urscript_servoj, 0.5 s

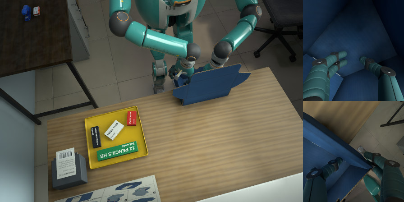R joints 88 33 -89 84 92 -81 -154, 436 -76 826, -14 -14 -98, -72 -66 20, 52, tips 0 -35 146, 12 33 146, -12 33 146. L joints 55 25 -44 85 52 -87 -78, 499 42 801, 12 -21 -97, 67 74 -7, 29, tips 0 23 144, 12 -24 147, -12 -23 147. Torso joints 481. Base. Camera 1038 -294 1774, -48 5 -88, 22 97 -6
servoj([1.5382, 0.5750, -1.5580, 1.4611, 1.6003, -1.4206, -2.6944]) # right
rq_move(150) # right
set_thumb([0.000, -0.035, 0.146]) # right
set_index([0.012, 0.033, 0.146]) # right
set_middle([-0.012, 0.033, 0.146]) # right
servoj([0.9635, 0.4372, -0.7619, 1.4834, 0.8989, -1.5165, -1.3699]) # left
rq_move(197) # left
set_thumb([0.000, 0.023, 0.144]) # left
set_index([0.012, -0.024, 0.147]) # left
set_middle([-0.012, -0.023, 0.147]) # left
set_torso([0.481])
set_base([0.000, 0.000, 0.0000])

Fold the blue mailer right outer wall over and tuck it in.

servoj([1.5348, 0.6884, -1.5815, 1.6886, 1.4284, -1.3188, -2.7257]) # right
rq_move(156) # right
set_thumb([0.000, -0.033, 0.146]) # right
set_index([0.012, 0.034, 0.146]) # right
set_middle([-0.012, 0.033, 0.147]) # right
servoj([0.9549, 0.4314, -0.7653, 1.4521, 0.8996, -1.4942, -1.3887]) # left
rq_move(164) # left
set_thumb([0.000, 0.038, 0.148]) # left
set_index([0.012, -0.026, 0.148]) # left
set_torso([0.480])
set_base([0.000, 0.000, -0.0001])
